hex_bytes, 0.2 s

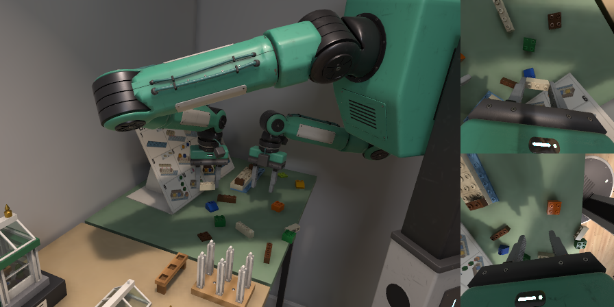R 143 521 1007, -6 99 -13, 90 0 -44, 50. L -34 505 967, 0 100 1, -98 0 -19, 47. Base. Camera 608, 3 38 92, 100 -7 0

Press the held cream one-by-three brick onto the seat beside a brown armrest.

658A7B8628116EB84C8C875B7797FF8087FC6F8B1C800800800
